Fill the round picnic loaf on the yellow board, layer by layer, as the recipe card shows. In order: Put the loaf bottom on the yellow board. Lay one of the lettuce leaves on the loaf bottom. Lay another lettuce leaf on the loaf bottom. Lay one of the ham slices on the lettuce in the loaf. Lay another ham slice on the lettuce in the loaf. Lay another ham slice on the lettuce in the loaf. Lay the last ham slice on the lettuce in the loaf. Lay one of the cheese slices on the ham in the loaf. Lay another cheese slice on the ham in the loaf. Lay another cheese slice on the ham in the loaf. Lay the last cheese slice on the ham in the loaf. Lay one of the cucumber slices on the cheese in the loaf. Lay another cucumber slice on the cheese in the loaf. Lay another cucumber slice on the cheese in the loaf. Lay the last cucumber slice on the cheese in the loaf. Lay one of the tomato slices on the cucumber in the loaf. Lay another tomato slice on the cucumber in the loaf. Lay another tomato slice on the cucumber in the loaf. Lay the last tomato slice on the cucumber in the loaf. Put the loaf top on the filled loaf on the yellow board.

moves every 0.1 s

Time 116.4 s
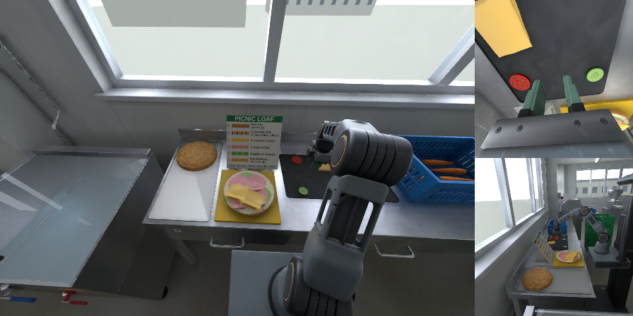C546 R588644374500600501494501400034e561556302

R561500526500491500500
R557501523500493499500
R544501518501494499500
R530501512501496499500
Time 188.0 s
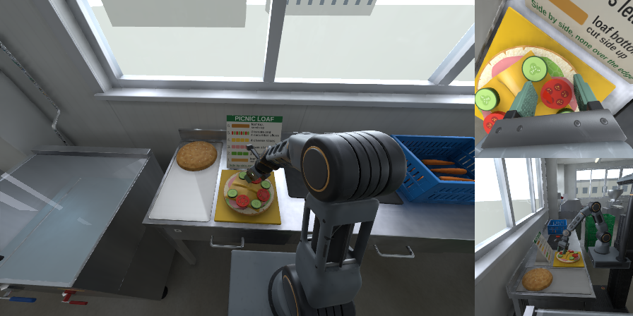C546 R517650363473591531574500567063e539546288

hold
R508492501499501500500
R519484502499503500504
R536486503499507500500
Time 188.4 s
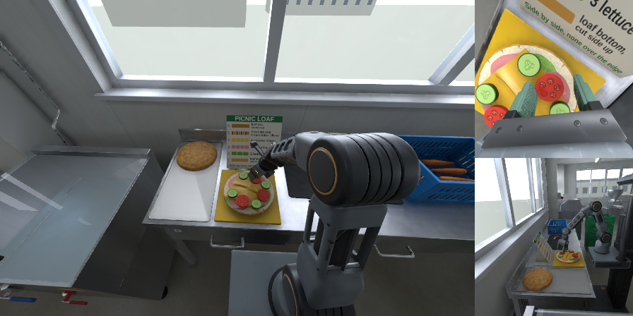C546 R523646364474591531576500565063e541545286

R551492505498513500500
R559497506497516499500
R563500506496518499500
R564501506496519500500
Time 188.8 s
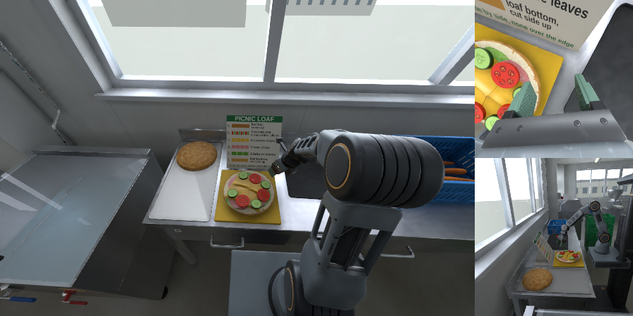C546 R549645367482593532590503544067e547545285

R564501506496518500500
R564501506497518499500
R564501506497519499500
R565501506496519499500
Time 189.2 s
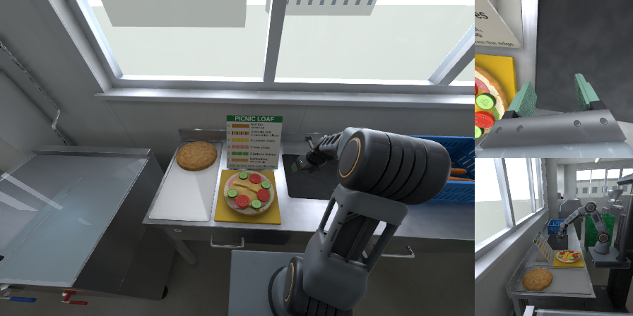C546 R577645370490595531598504518067e555548289

R564501506496519499500
R564501506497519500500
R564500506497518500500
R564500506496518499500
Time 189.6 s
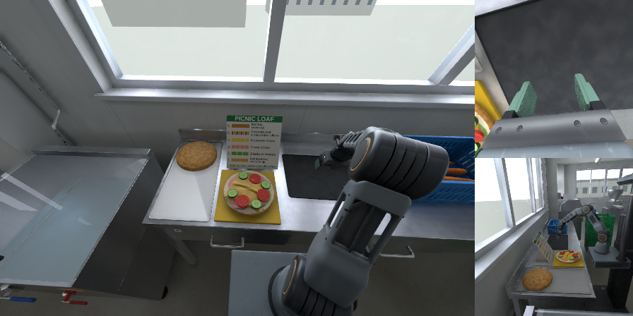C546 R605645372498596527599505490067e566553295

R564501505496519499500
R564501505497519499500
R563501506497518499500
R563501506497518499500
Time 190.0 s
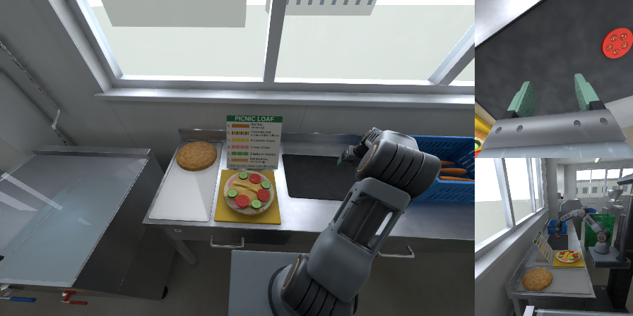C546 R629645374505597522594503466067e578564302

R563501506497519500500
R558501505497517500500
R551501505497515499500
R539501504498512499500
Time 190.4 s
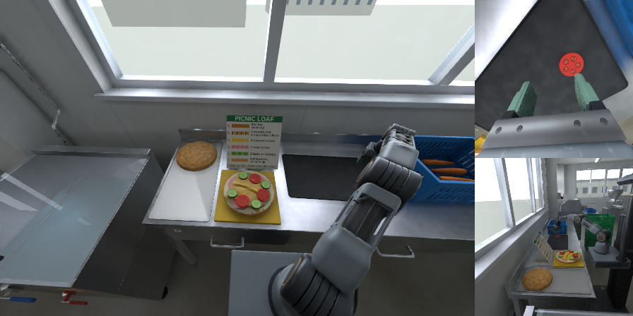C546 R657645377510598514581500441067e592584308

R528501503499508499500
R515501501500504499500
hold
R501500501
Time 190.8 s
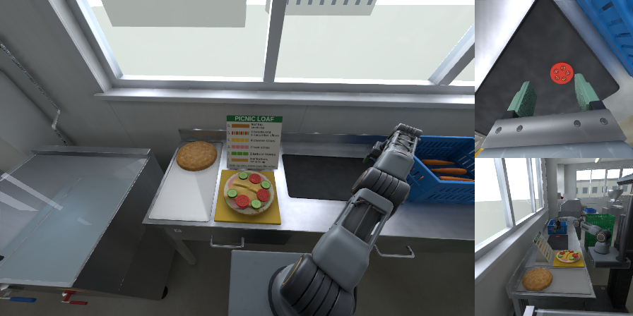C546 R662645377511598513578500437067e597596310

R500500501500500500500
hold
hold
R502509499
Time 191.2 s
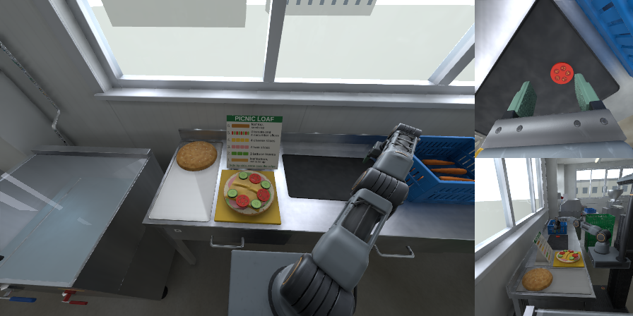C546 R662645377511598513578500437067e597597311

R506521497
R509530496
R508532496
R505529497
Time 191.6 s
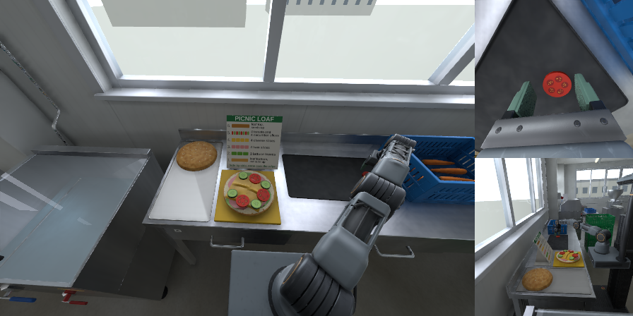C546 R665658375511599513578500437067e599603310

R502523498
R501514500
hold
R500501500
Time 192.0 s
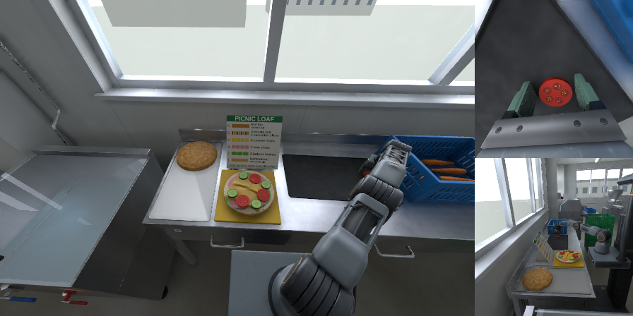C546 R666663375511598513578500437067e600605311

R500501500500500500484
hold
hold
hold
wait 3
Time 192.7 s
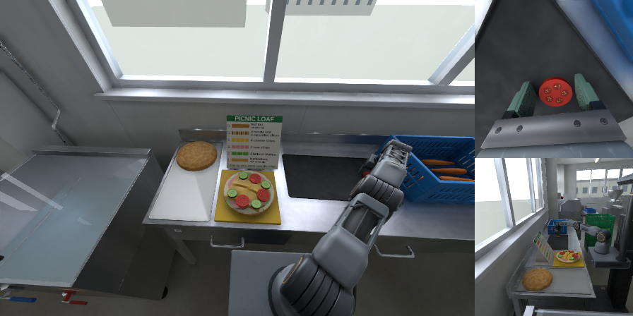C546 R666663375511598514578500437067e600605310

hold
hold
R501501500500500500497
hold
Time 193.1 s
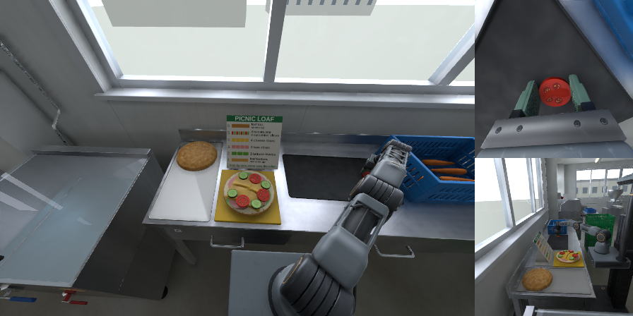C546 R666663375511599513578500437051e600605311

hold
hold
hold
R499490499
R496477499
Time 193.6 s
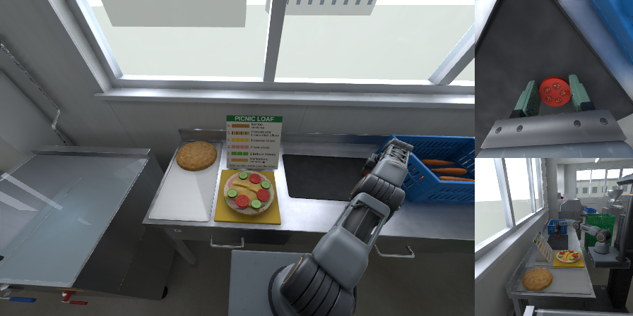C546 R665660375511599513578500437051e599604310

R486462499500500499500
R475459498
R480473498
hold
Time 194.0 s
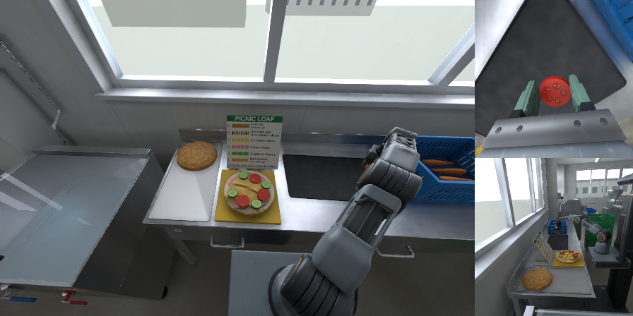C546 R658647375512598514578499437051e594586308

hold
hold
hold
hold
